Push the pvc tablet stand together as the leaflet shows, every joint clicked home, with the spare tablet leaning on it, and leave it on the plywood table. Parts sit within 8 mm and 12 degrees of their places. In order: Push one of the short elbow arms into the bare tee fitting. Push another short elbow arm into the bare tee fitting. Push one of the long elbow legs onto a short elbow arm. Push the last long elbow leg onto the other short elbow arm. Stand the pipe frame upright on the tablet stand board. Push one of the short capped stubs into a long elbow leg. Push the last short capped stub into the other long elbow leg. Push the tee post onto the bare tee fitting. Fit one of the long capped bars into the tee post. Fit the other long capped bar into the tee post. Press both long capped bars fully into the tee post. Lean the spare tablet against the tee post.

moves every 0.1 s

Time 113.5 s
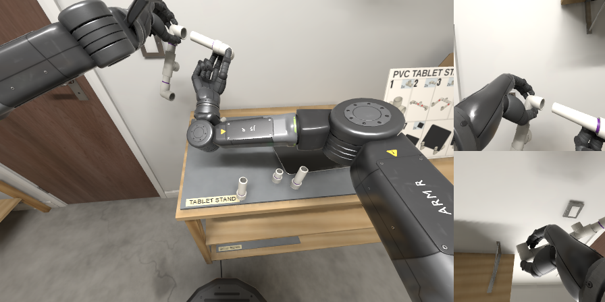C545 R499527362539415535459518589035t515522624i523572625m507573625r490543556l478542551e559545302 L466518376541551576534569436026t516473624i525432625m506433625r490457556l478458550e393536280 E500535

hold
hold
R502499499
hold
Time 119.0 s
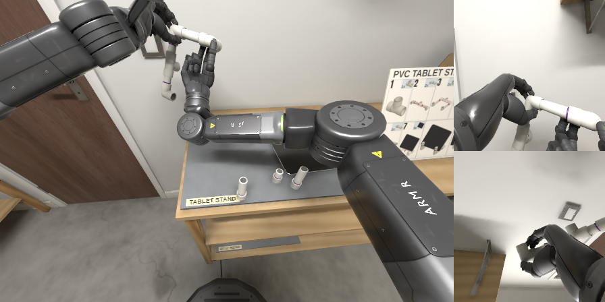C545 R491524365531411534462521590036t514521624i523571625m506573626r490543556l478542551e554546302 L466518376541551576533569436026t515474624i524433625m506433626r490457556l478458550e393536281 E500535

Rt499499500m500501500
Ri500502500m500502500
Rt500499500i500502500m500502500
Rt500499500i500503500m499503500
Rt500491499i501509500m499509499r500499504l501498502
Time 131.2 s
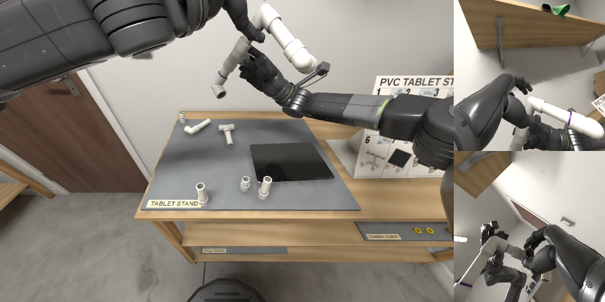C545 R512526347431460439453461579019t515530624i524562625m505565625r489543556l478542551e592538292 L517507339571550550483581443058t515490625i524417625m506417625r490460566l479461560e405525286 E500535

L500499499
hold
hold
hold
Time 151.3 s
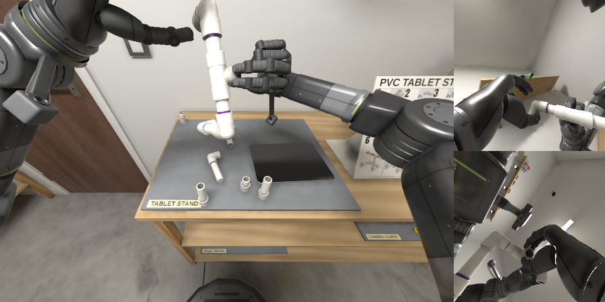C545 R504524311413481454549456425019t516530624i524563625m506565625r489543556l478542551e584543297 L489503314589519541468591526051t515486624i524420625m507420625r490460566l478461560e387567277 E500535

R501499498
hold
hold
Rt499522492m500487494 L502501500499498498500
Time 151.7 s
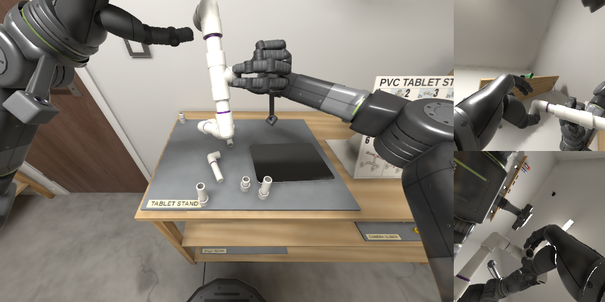C545 R504524311413481454549456425019t516530624i524563625m506565625r489543556l478542551e584543297 L489503314589519542468591526051t515486624i524420625m507420625r490460566l478461560e387567277 E500535

L504503501499497495500
L507505503498495492500
L509506504498495491500
L510504504499496493500
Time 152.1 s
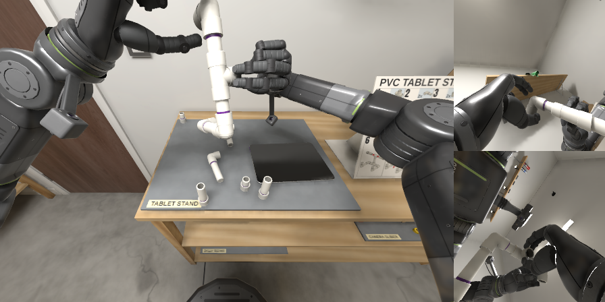C545 R505525311413481454549456425019t515530624i524562625m506565625r489543556l478542551e584543297 L491505316588511547476595522051t515486624i524420625m507420625r490460566l478461560e386568276 E500535

L510502504
L509500503
L507500502
hold
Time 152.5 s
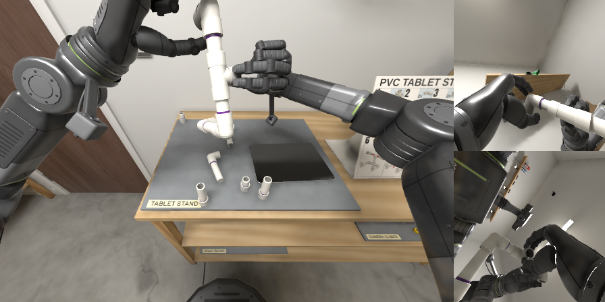C545 R504525311413481454549456425019t515530624i524562625m506565625r489543556l478542551e584543297 L494506317588510547478595522051t515486624i524420625m507420625r490460566l478461560e387568277 E500535

hold
hold
Lt500493500i500505500m500506500
Lt500487500i500511500m500511500
Lt500487500i500512500m500512500
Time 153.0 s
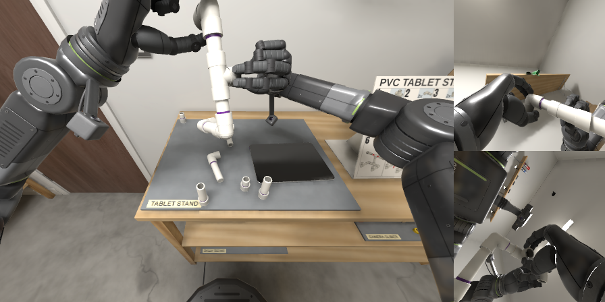C545 R504524311413481454549456425019t515530624i524562625m506565625r489543556l478542551e584543297 L494506318587510547478595522040t515480624i524425625m507426625r490460566l478461560e387567277 E500535

Lt500499500i500502500m499501500
Lt500493498i499502499m499502498r500500499l501500499
Lt501484495i499507498m499506497r500500497l501500497
Lt501487497i499506499m500506498
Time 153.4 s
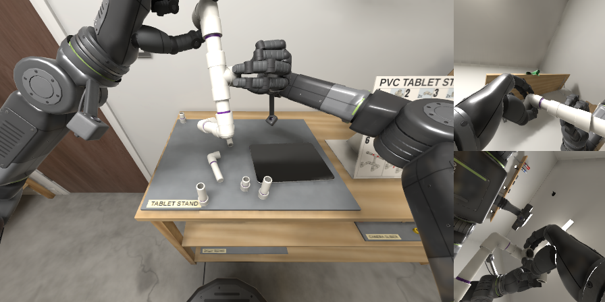C545 R504524311413481455549456425019t515530624i524562625m506565625r489543556l478542551e584543297 L494506317587510547478595522027t516473623i524429625m506432624r490460564l479461558e387567277 E500535

Lt500489497i499507499r500500497l501500497
Lt500486496i499509498m500505498r500500497l501499497
Lt500483495i499510498m500507498
Lr500500497l500500498
Lt501480494i498512497m500508498l500500498
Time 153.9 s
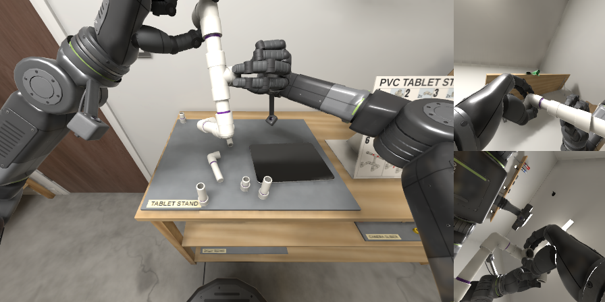C545 R504524311413481454549456425019t515530624i524562625m506565625r489543556l478542551e584543297 L494506317588510547478595522026t516472623i524430625m506433624r490460560l479461554e387567277 E500535

Lt501477492i498513496m500509497r500499497l500500498
Lt501474490i498515496m500511496l500499498
hold
Lt501472489i498518495m500514495r499499499l500499499
Ll500499499
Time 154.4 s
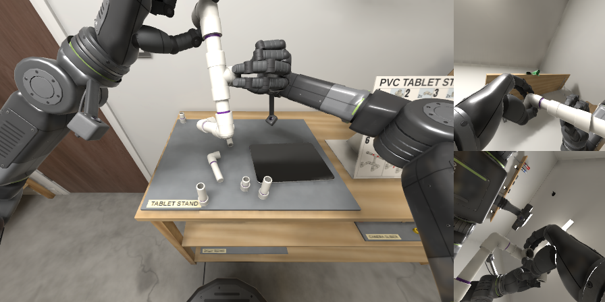C545 R504524311413481454549456425019t515529624i524562625m506565625r489543556l478542551e584543297 L494506317588510547478595522024t516471623i524430625m506433624r490459557l479460552e387567277 E500535

Rt500517495i499494498m500490496
Rt500506499i500498500m500497499 Lt500473490i498517495m500512496r500499499l500499499
Rt500499500i500501500m500501500 Lt500474491i498516496
Lt500475491i498515496m500511496r500499499
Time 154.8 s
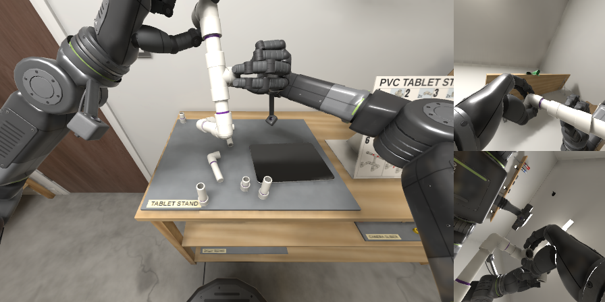C545 R504525311413481454549456425022t515527624i524563625m506565625r489543556l478542551e584543297 L494506318587510547478595521024t516471623i525431625m506434624r490458556l478458551e387567277 E500535

Rt500499500i500502500m500502500 Lt500477492i497514496m499510496
Rt500499499i500503500m500503500 Lt499479493i497513497m499509497
Rt500496499i500506500m500506500r500499501l500499501 Lt499480494m500508497
Rt500490500i500512501m500510500r501497503l500500503 Lt500481494i498512497
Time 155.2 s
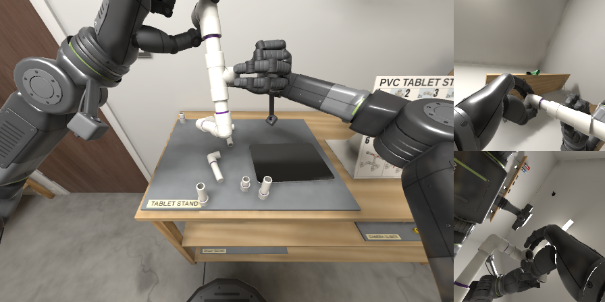C545 R504524311413481454549456425029t515523624i524566625m506569625r490542556l478542551e584543297 L494506318587510547478595521024t515472624i524431625m506434624r490457556l478458551e387567277 E500535

Rt500486500i500513501m500512500r500498506l500499504
Rt500488500m500508500l501498505 Lt501484495i499509497m500506498
Rt500496500i500505500r500500503 Lt502487497i499508498m500505499r500499500
Rt500501501r500500502l501500502 Lt503486496
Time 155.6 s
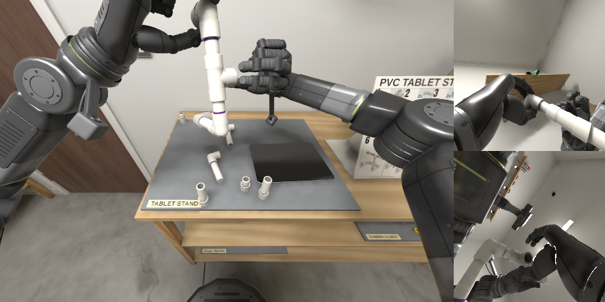C545 R505524311413481454549456425055t515510624i524579626m506580625r490540562l478540557e584543297 L494506318587510548478595522025t513473624i524432625m506434624r490457556l478458551e387567277 E500535

Rt500503501r500500502l500500502 Lt503484496m500506498
Rt500502500r500500502l500500502
Rr500500502 Lt503483496i498509498
Rr500500502
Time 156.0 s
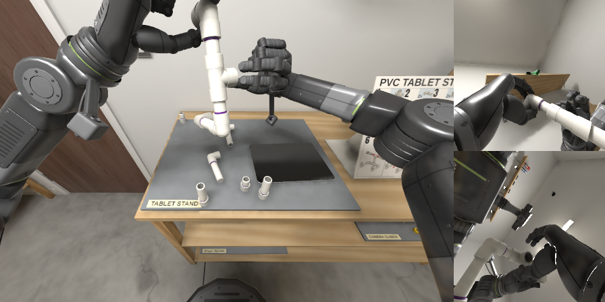C545 R504524311413481454549456425052t515513624i524580626m506580625r490540565l478540559e584543297 L494506318587510547478595522025t514473624i524432625m506434624r490457556l478458551e387567277 E500535

Rl501499501
hold
hold
Lt503485496
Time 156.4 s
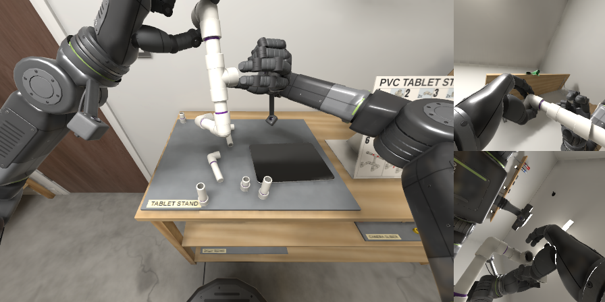C545 R504524311413481454549456425052t515513624i524580626m506580625r490540566l479539560e584543297 L494506318587510547478595522025t514473624i524432625m506434624r490457556l478458551e387567277 E500535

R501500500
R501500501
R504501504
R508501507
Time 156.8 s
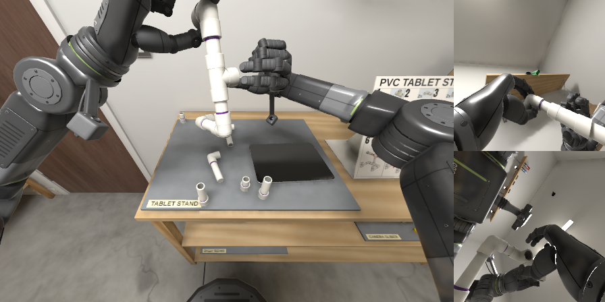C545 R505525313413481454549456425052t515513624i524580626m506580625r490540566l479539560e583543297 L494506318587510547478595522025t515473624i524432625m506434624r490457556l478458551e387567277 E500535

R513502510
R518503511
R523501509e505500498
R529496505
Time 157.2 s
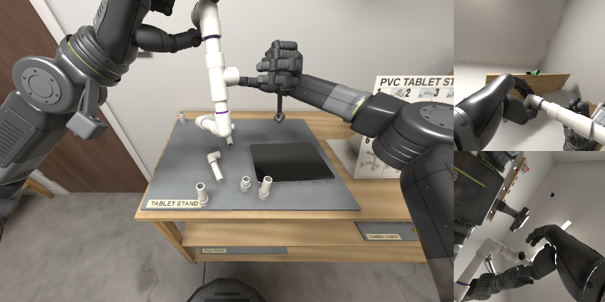C545 R511526317413481455549456425052t515513624i524580626m506580625r490540566l479539560e584544297 L494506317587510548478595522025t515473624i524432625m506434624r490457556l478458551e387567277 E500535

R534487498
R539478491
R542473486
R542472485
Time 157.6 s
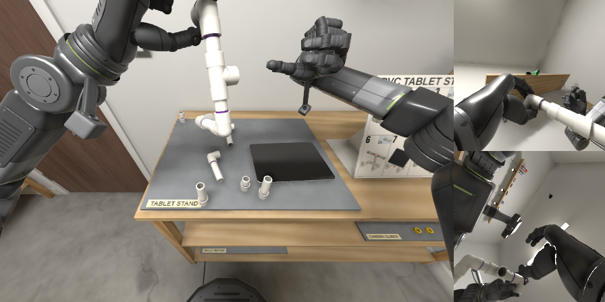C545 R528517314413481455549456424052t515513624i524580626m506580625r490540566l479539560e594541292 L494505317587510547478595522025t515473624i524432625m506434624r490457556l478458551e387567277 E500535

R535476487
R524483491
R513490494500500500500
R505495497
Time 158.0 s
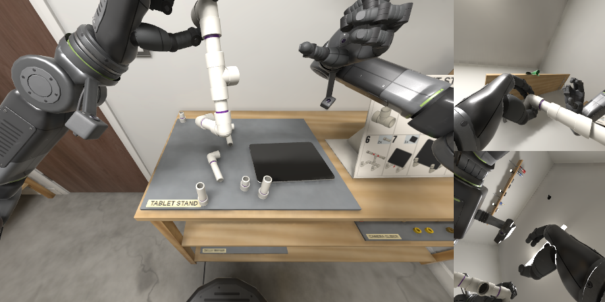C545 R537512311413481455548456424052t515513624i524580626m506580625r490540566l479539560e601539288 L494505317587510547477595522025t515473624i524432625m506434624r490457556l478458551e387567277 E500535

hold
hold
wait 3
R499500499
hold
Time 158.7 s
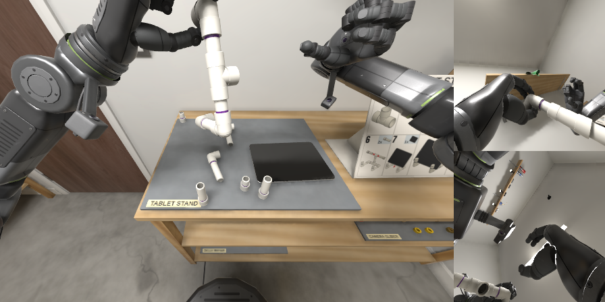C545 R537512311413481455549456424052t515513624i524580626m506580625r490540566l479539560e601539288 L494505317587510547478595522025t515473624i524432625m506434624r490457556l478458551e387567277 E500535

hold
hold
R500496498499499501500 L498498499
R501492499496498501500e498507503 L495497499
R502487500492497502500e498511504 L491496501
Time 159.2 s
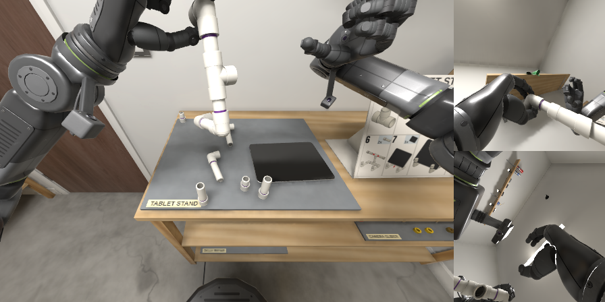C545 R537510311414479454550454427052t515513624i524580626m506580625r490540566l479539560e601540288 L493505318587510548478595522025t515473624i524432625m506434624r490457556l478458551e387568277 E500535

R503482501489495504500e497511504 L487495501
R505477503486493505500e496511504 L483494502
R506474504484491505500e496513505 L480493502t503484496e497506495
R508474506483490505500e496514505 L479492503t503481494i499510497m500507497e497505495
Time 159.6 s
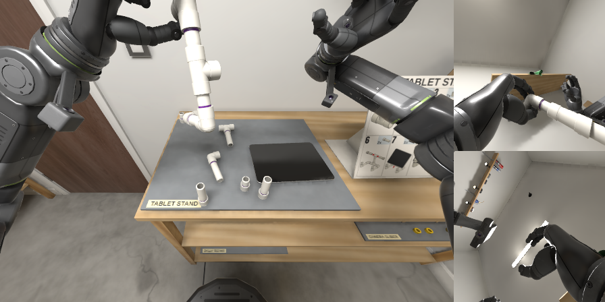C545 R539501313420465451560445442052t515513624i524580626m506580625r490540566l479539560e600545290 L486503319587510548477595522025t515473624i524432625m506434624r490457556l478458551e386571276 E500535

R510475507483490505500e495515505 L479492503t504479494i499511497m500508497e497505496
R511477508483489506500 L480492503t503478493i498512497e499506497
R512479509484488506500 L480492503t503478493m499509497e499506497
R512480511484488506500 L480492502
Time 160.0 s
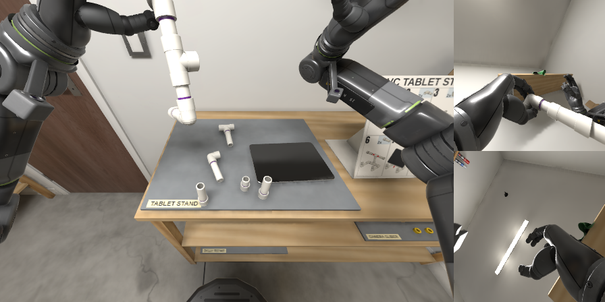C545 R544491317431448449571439466052t515513624i524580626m506580625r490540566l479539560e598549291 L477501321587510548477595522024t516472624i524432625m506435624r490457556l478458551e385573274 E500535

R513481512484488506500 L479492503
R513483513485487506500 L481493502
R514485514486487506500 L484494502
R514487516486487507500 L489495501t503479493m501507497
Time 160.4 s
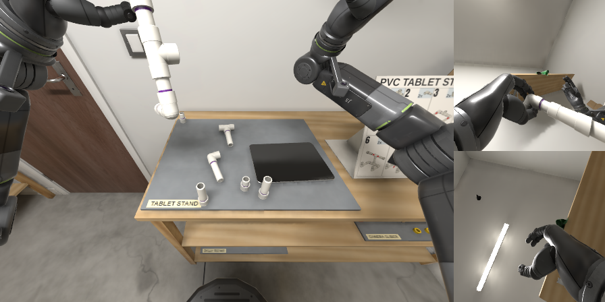C545 R550485323445433451580441492052t515513624i524580626m506580625r490540566l479539560e597551292 L470499322587510547478595522024t516472624i524432625m505435624r490457556l478458551e385574273 E500535

R514488516486486507500 L493496501
R513490517487486507500 Lt503480494
R514492518487485507500
R514494519488485508500
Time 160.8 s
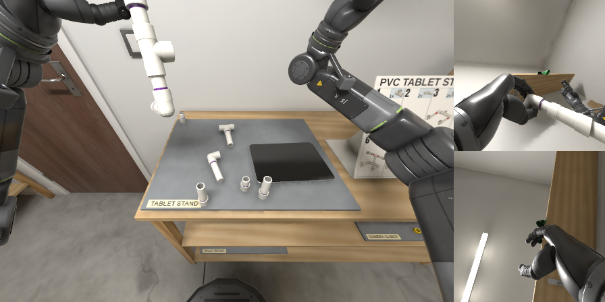C545 R556481331462420454584449519052t515513624i524580626m506580625r490540566l479539560e595554293 L469498323587510547478595522024t516472624i524432625m506435624r490457556l478458551e385575273 E500535

R514496519488485508500
R513498519488485508500
R513499520489485508500 Lt502481495
R512501521489485509500
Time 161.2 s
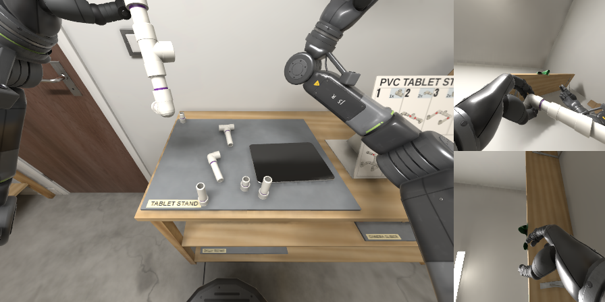C545 R562480339480410462583463543052t515513624i524580626m506580625r490540566l479539560e594557294 L469498322587510548478595522024t516473624i524432625m506435624r490457556l478458551e385575273 E500535

R512503521490485509500
R511505521490485510500e496505502 Li499511497m500506498
R510506521490485510500
R509508521490485510500 Lt502482494i498510497
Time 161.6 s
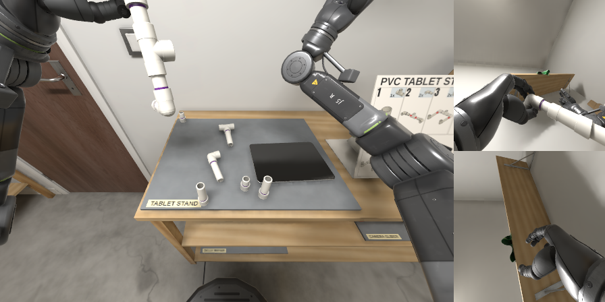C545 R566482349500404472575482563052t515513624i524580626m506580625r490540566l479539560e592559295 L469498322587510547478595522024t515473624i525432625m506435624r490457556l478458551e385574273 E500535

R508509522491485511500 Lt502483495
R508511521491485511500 Lt503483495
R506513521492485512500 Lt503482495
R505515521492486512500 Lt503480494i498511497
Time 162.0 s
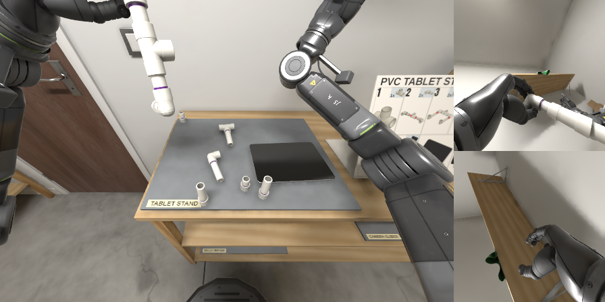C545 R570487358519403486562501579052t515513624i524580626m506580625r490540566l479539560e590563296 L469498322587510548478595522024t516473624i524432625m506435624r490457556l478458551e385574273 E500535

R504515521492486512500
R503517520492486513500
R502518520492486514500
R500520519492486514500
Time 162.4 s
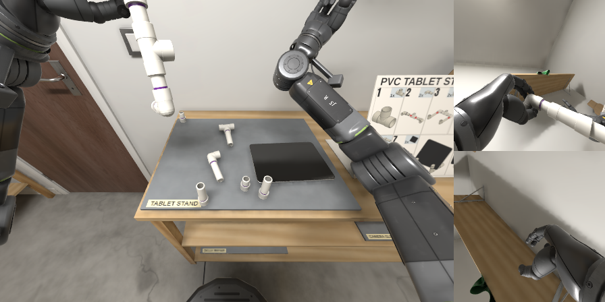C545 R571494368538407502544519588052t515513624i524580626m506580625r490540566l479539560e586566297 L469498322587510548478595522024t516473624i524432625m506435624r490457556l478458551e385574273 E500535

R500521518492487514500
R498522517493487514500
R497523516493488514500
R495524515493488515500
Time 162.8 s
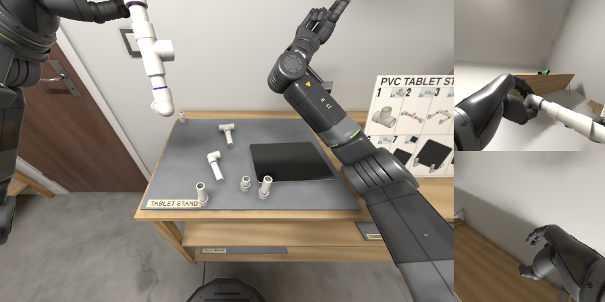C545 R571504376553417518523535591052t515513624i524580626m506580625r490540566l479539560e583570297 L469498322587510548478595522024t516473624i524432625m506435624r490457556l478458551e385574273 E500535

R494524514492489515500e492506501
R494523511493490514500
R494519509494492512500
R496515506496494509500
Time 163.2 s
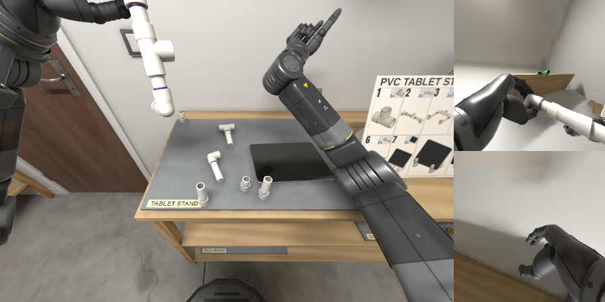C545 R568514381564430533504546589052t515513624i524580626m506580625r490540566l479539560e580573297 L469498322587510548478595522024t516473624i524432625m506435624r490457556l478458551e385574273 E500535

R498509503498496506500
R499504501499498503500
hold
hold
hold
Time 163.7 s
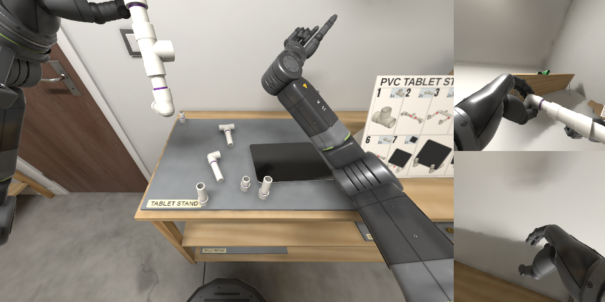C545 R568516382565433536500547588052t515513624i524580626m506580625r490540566l479539560e579574297 L469498322587510548478595522024t516473624i524432625m506435624r490457556l478458551e385574273 E500535

hold
hold
R502498498
R503498498
hold
hold
R501499499
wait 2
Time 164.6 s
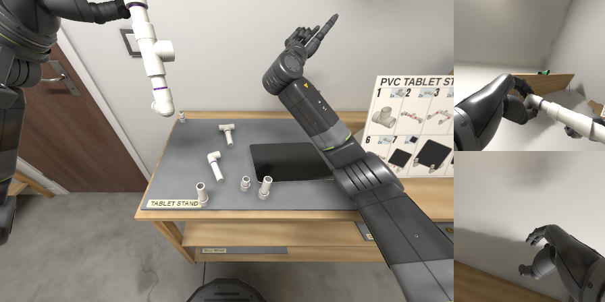C545 R568516382565433535500547588052t515513624i524580626m506580625r490540566l479539560e579574297 L469498322587510548478595522024t516473624i524432625m506435624r490457556l478458551e385574273 E500535

R499502500500498503500
R496507503499495506500e499500500
R492514506498493511500e499499500
R489520507497490516500e499499500
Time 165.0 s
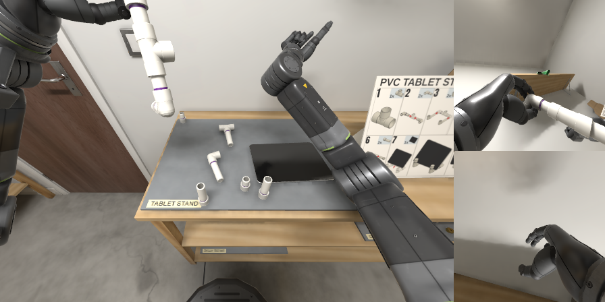C545 R567519384568439540492548587052t515513624i524580626m506580625r490540566l479539560e579574297 L469498322587510548478595522024t516473624i524432625m506435624r490457556l478458551e385574273 E500535

R484527508496488521500e497500501
R477534509494486525500e497500501
R471539508492485529500e496500501
R465543505490485533500e496500501
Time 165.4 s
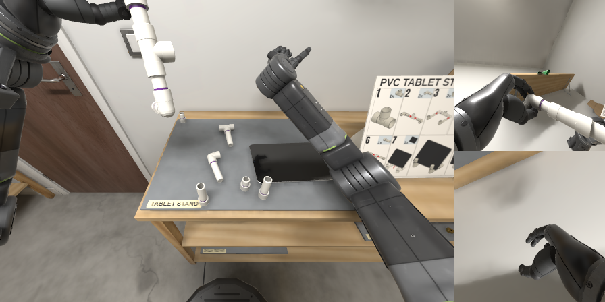C545 R556536389575472559456545578052t515513624i524580626m506580625r490540566l479539560e578574298 L469498323587510548478595522024t516473624i524432625m506435624r490457556l478458551e385575273 E500535

R459547500487485536500e496500501
R453549494484486538500e496500501
R449549486481488539500e496500501
R445549478478490538500e495500501 Lt501481494
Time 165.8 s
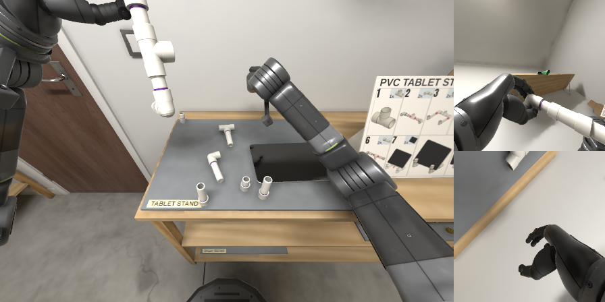C545 R536558386565524572424528558052t515513624i524580626m506580625r490540566l479539560e577575298 L469498322587510548478595522024t516473624i524432625m506435624r490457556l478458551e385575273 E500535

R443546470475491537500e495500501
R443541463473493536500e495500501
R446536456471495533500e496500501
R449530452470497530500e496500501
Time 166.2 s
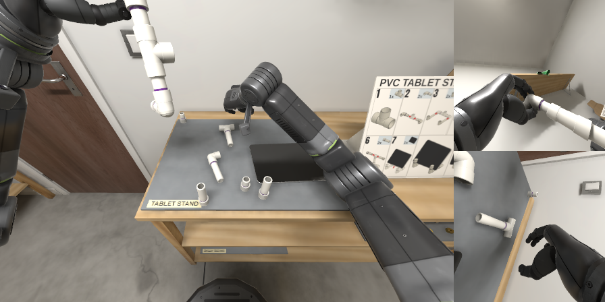C545 R513577371535574558411508544052t515513624i524580626m506580625r490540566l479539560e575575298 L469498323587510548478595522024t515472624i524432625m506435624r490457556l478458551e385575273 E500535

R455523450470498525500e496500501
R461517450470499521500e496500501
R467512451471499518500e496500501 Lt503481494
R473507455475500514500e497500501
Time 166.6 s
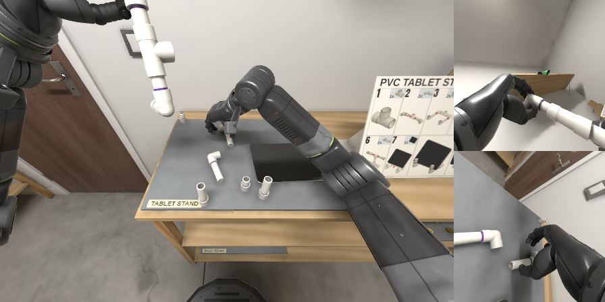C545 R496584350511596524409499542052t515513624i524580626m506580625r490540566l479539560e574575299 L469498323587510547478595522024t515472624i524432625m506435624r490457556l478458551e385575273 E500535

R479504461478500511500e497501501
R485502468482500508500e497501500
R490500477487500505500e498500500 Li499512497m500507498
R495499485492500503500e499500500
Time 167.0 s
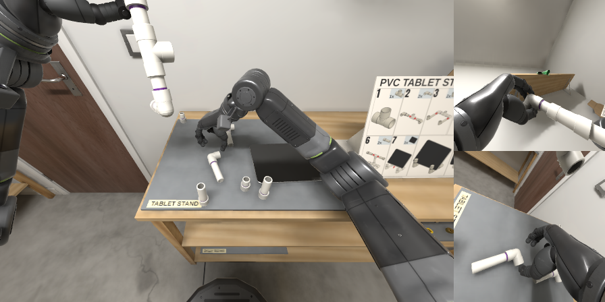C545 R490586338501600502409500542052t515513624i524580626m506580625r490540566l479539560e573575299 L469498323587510548478595522024t515472624i524432625m506435624r490457556l478458551e385574273 E500535

R498499493 Lt503481494
R500498498499500501500
hold
Lt503482495i497511497
hold
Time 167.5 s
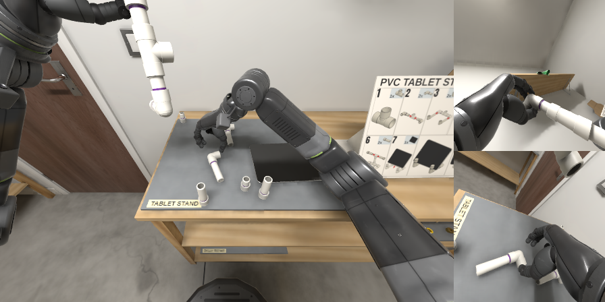C545 R489585337500600500409500542052t515513624i524580626m506580625r490540566l479539560e573575299 L469498323587510548478595522024t515472624i525432625m506435624r490457556l478458551e385574273 E500535

hold
hold
hold
Lt503483495m500505498
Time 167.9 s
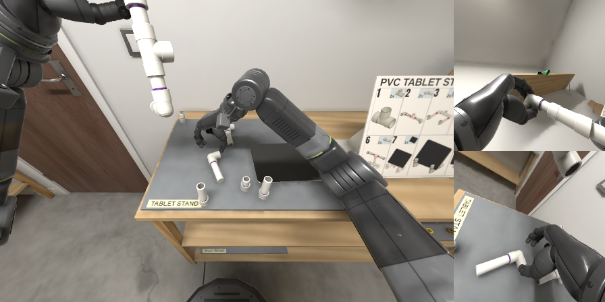C545 R489585337500600500409500542052t515513624i524580626m506580625r490540566l479539560e573575299 L469498322587510548478595522024t515472624i524432625m506435624r490457556l478458551e385574273 E500535

R501501499
R501506499
R501512499 Lt502482495m500506498
R501517499500499500500
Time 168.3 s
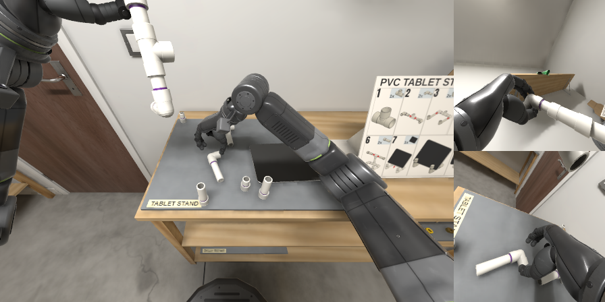C545 R489589337500600500409500542052t515513624i524580626m506580625r490540566l479539560e573576299 L469498322587510548478595522024t516473624i524432625m506435624r490457556l478458551e385574273 E500535

R500520498
R500519498
R501515499
R501511499
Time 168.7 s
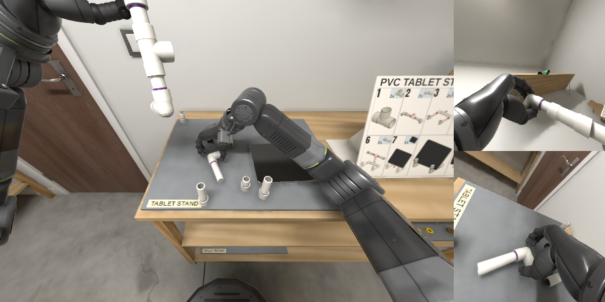C545 R489596337500600500409500542052t515513624i524580626m506580625r490540566l479539560e574581297 L469498322587510548478595522024t516473624i524432625m506435624r490457556l478458551e385574273 E500535

R501507499
hold
hold
Rt500502500i500498500m500498500
Rt500507500i500492500m500493500
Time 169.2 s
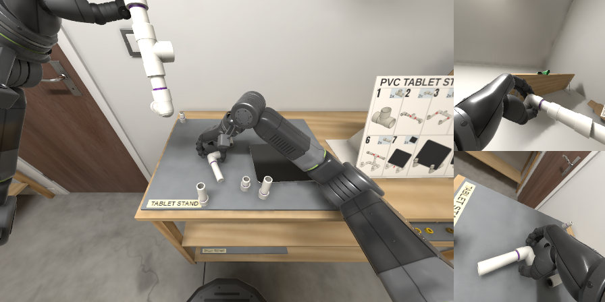C545 R489598337500600500409500541052t515513624i524580626m506580625r490540566l479539560e574582296 L469498322587510548478595522024t516473624i524432625m506435624r490457556l478458551e385574273 E500535

Rt500512500i500488500m500488500
Rt500511500i500487500m500488500
Rt500509500i500494500m500495500
Rt500501499
